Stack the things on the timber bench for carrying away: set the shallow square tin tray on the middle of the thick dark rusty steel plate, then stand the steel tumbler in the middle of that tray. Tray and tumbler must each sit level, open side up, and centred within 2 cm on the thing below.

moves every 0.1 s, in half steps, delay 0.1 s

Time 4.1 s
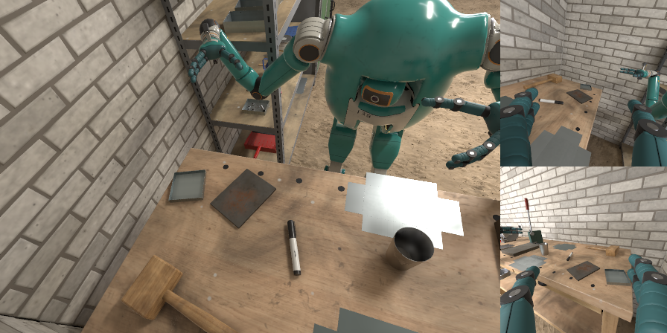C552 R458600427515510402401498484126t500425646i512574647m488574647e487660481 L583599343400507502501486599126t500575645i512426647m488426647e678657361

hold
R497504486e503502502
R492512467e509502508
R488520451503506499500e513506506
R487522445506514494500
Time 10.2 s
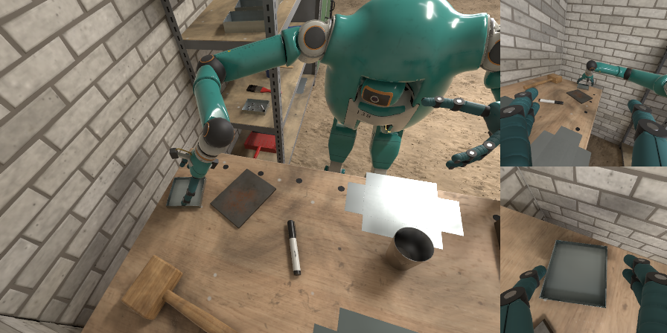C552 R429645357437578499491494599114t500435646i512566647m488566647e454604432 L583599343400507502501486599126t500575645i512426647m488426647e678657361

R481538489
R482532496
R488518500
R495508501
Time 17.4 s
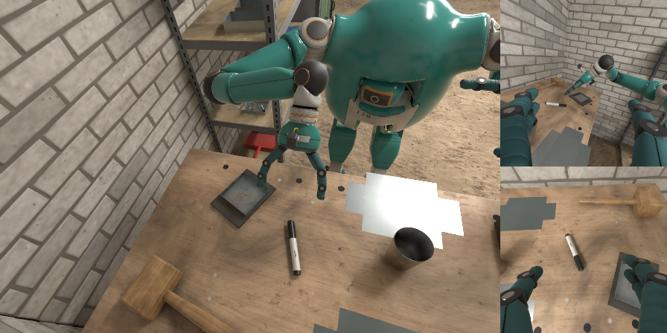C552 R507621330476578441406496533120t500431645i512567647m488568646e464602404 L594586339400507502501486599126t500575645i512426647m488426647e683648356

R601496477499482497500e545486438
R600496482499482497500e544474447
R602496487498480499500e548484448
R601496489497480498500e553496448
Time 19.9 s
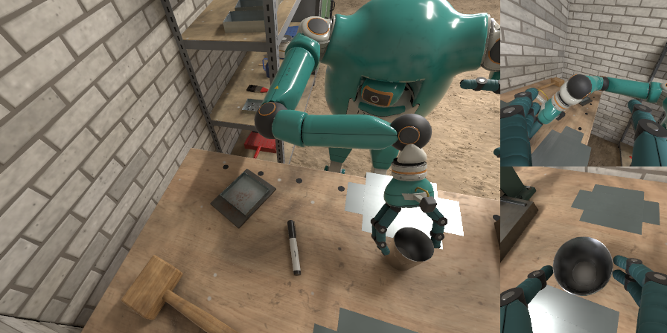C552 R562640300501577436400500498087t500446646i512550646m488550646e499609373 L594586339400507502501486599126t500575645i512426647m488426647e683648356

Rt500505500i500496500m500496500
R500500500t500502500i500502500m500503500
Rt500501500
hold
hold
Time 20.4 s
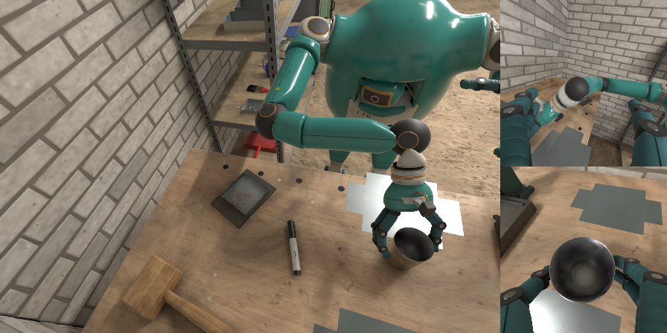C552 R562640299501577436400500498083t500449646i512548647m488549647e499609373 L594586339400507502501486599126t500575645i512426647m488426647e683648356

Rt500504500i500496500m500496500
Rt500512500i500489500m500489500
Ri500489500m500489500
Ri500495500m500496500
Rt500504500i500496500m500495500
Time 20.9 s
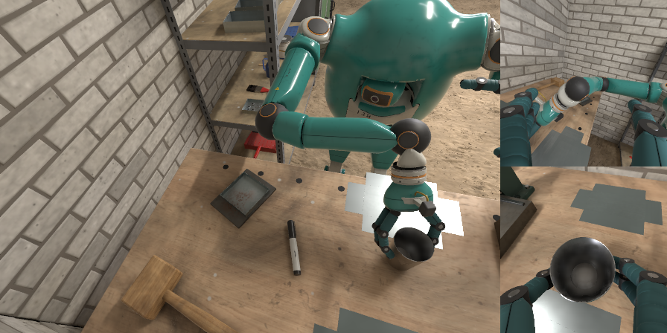C552 R562640299501577436400500498064t500459646i512540647m488540647e499609373 L595586339400507502501486599126t500575645i512426647m488426647e683648356

Rt500505499i500495499m500495499
Rt500513497i500487498m500488498
Rt500520495i500483497m500484497
R500498500t500516497i500486498m500487498
R500482500
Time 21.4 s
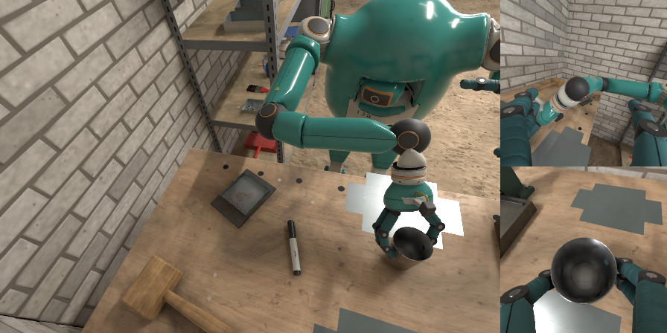C552 R562640299501577436400500498059t500462645i512538646m488538646e499609373 L594586339400507502501486599126t500575645i512426647m488426647e683648356

R497462501t500511498i500489499m500489499
R485440509t500509499i500490499m500491499
R467430520500504500500t500508499i500492499m500493499
R442444533500508500500t500507499
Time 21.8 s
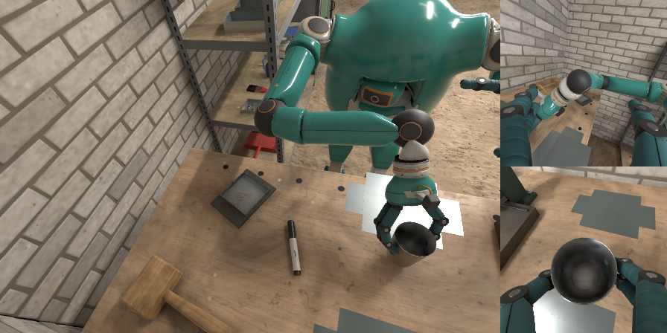C552 R561633300501577436400500498059t500461645i512538646m488538646e498605373 L595586339400507502501486599126t500575645i512426647m488426647e683648356

R421466545500512500500m500494500
R410486551500512500500i500493500
R408496551500512500500
R407500553500514500500
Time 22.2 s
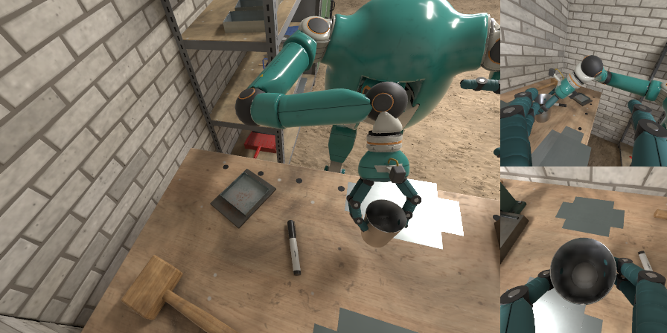C552 R545624309496576436400500505060t500461645i512538646m488538647e485601381 L595586339400507502501486599126t500575645i512426647m488426647e683648356

R407502553502514501500
R409502552502514501500i500493499
R409500552500514500500t500507499m500495499
R408500554500514500500
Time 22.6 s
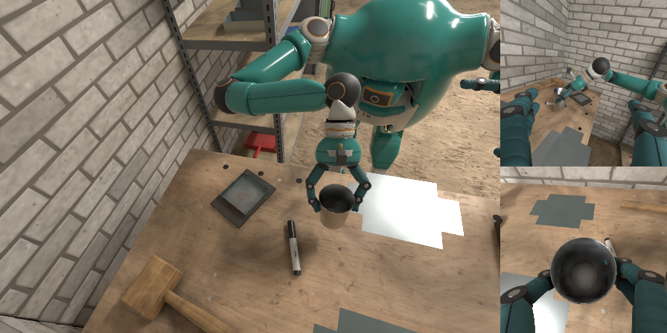C552 R524624321490576436401500516060t500461645i512538647m488538647e470600395 L594586339400507502501486599126t500575645i512426647m488426647e683648356

R408500551502514501500i500494499
R408500551502512501500
R409500552500512500500
R409500552500514500500
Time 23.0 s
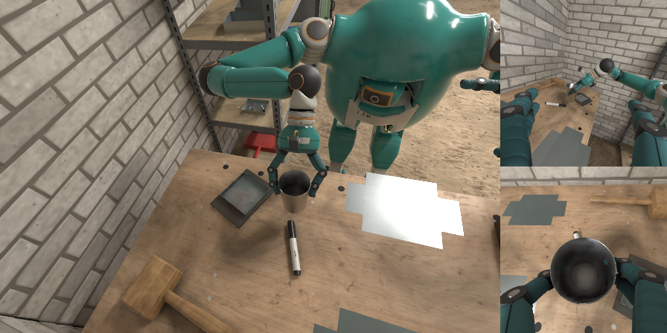C552 R504624333483577438403500526060t500460645i512538647m488538646e458597415 L595586339400507502501486599126t500575645i512426647m488426647e683648356

R409500552500514500500
R412504552502512501500
R418508546502508501500
R440516533500504500500
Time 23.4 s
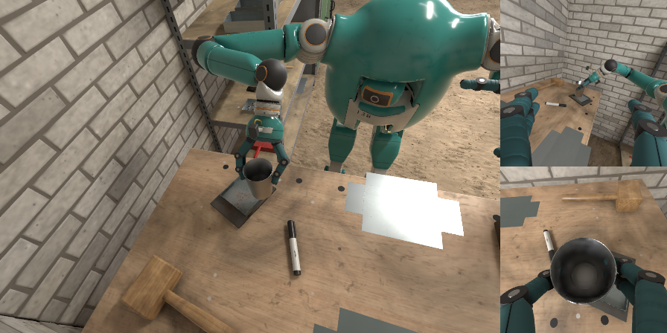C552 R482625346477577440406499535060t500461645i512538647m488538646e453586444 L594586339400507502501486599126t500575645i512426647m488426647e683648356

R463524522
R483518508
R495508501
hold
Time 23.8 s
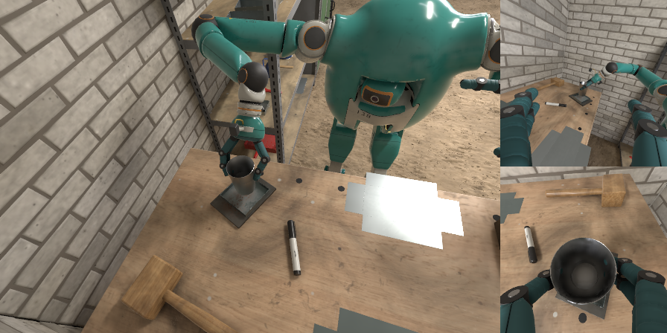C552 R474628350476576440407500536060t500461645i512538647m488538646e454582451 L594586339400507502501486599126t500575645i512426647m488426647e683648356

hold
hold
R501512498
R501526498
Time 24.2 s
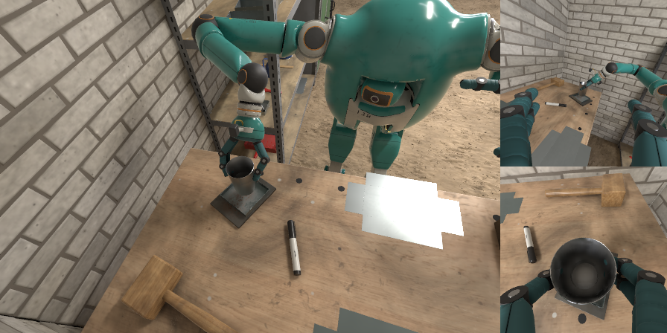C552 R474629350476576440407499536060t500461645i512538647m488538646e454582451 L594586339400507502501486599126t500575645i512426647m488426647e683648356

R501534498
R500534500
R500528500
R500518500
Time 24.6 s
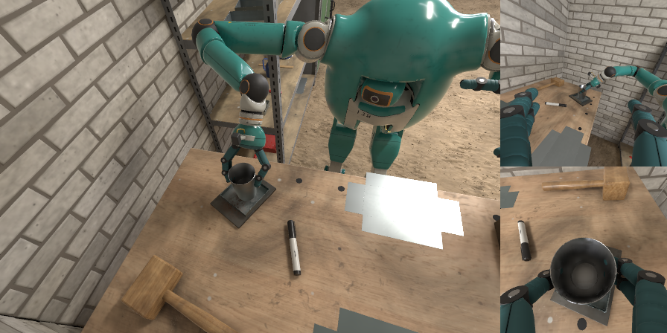C552 R474636350476577440407499536060t500461645i512538647m488538646e453585450 L594586339400507502501486599126t500575645i512426647m488426647e683648356

R502508501
hold
R500500500
hold
Rt500506500i500495500m500496500
R500502500t500502500i500498500m500499500
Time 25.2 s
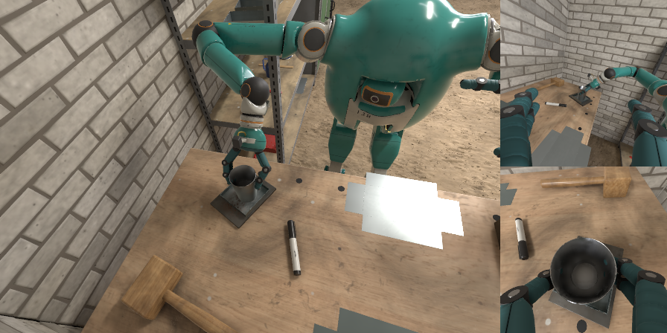C552 R474638350476577440407499536060t500461645i512538647m488538646e453586450 L594586339400507502501486599126t500575645i512426647m488426647e683648356

Rt500499500i500501500m500501500
Rt500498500i500502500m500502500
R500500500t500497500i500504500m500503500
R501488503t500496500i500505500m500505500
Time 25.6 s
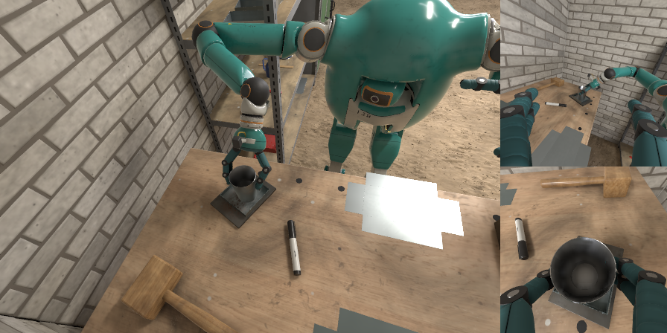C552 R474638350476577440407499536064t500458645i512540647m488539647e453586450 L594586339400507502501486599126t500575645i512426647m488426647e683648356

R501470505t500489500i500512500m500512500
R504450509t500482500i500519500m500519500
R505432510t500475500i500521500m500524500
R504418512t500478501i500523500m500523500
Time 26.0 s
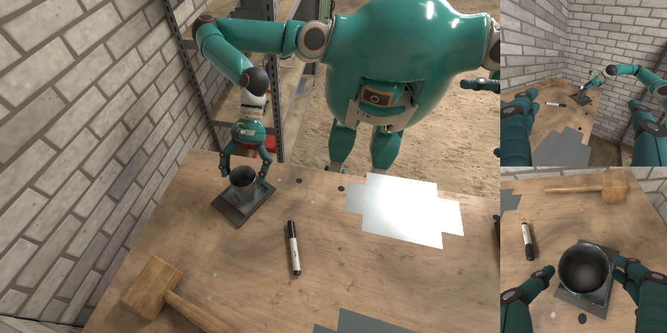C552 R475630351476576440407499536092t500445646i512554647m488553647e454583451 L594586339400507502501486599126t500575645i512426647m488426647e683648356

R504410512
R504410512i500510499m500508499
R504414509t500496499
R503430507t500498499
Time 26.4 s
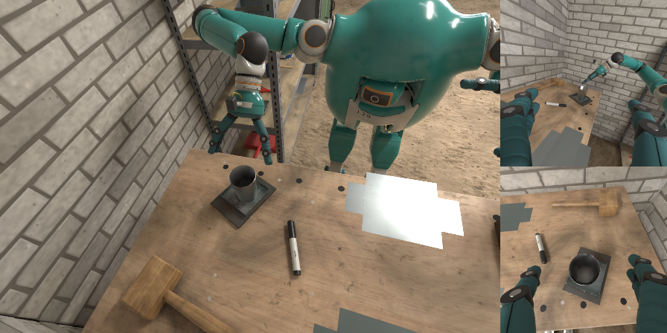C552 R476610354476576440407500537126t500427647i512573647m488573647e456577454 L595586339400507502501486599126t500575645i512426647m488426647e683648356

R501450505m500501500
R501474503
hold
R500500500
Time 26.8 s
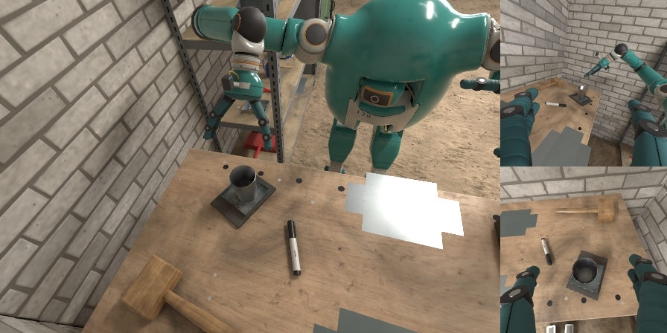C552 R476601354476576440407500537126t500425646i512574647m488574646e456576452 L594586339400507502501486599126t500575645i512426647m488426647e683648356

hold
hold
hold
hold
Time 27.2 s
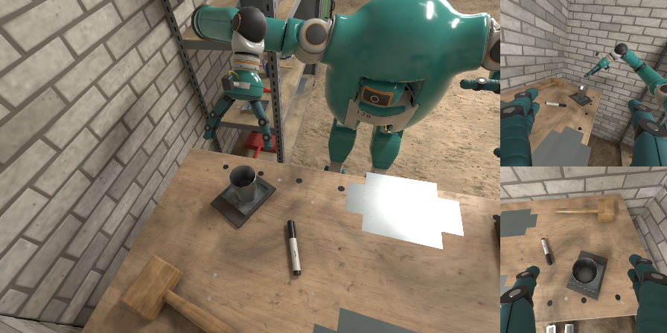C552 R476601354476576440407500537126t500425646i512574647m488574646e456576452 L594586339400507502501486599126t500575645i512426647m488426647e683648356

hold
hold
hold
hold
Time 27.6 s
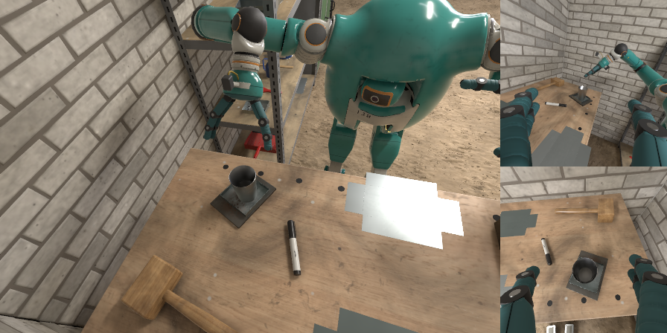C552 R476601354476576440407500537126t500425646i512574647m488574646e456576452 L594586339400507502501486599126t500575645i512426647m488426647e683648356

done
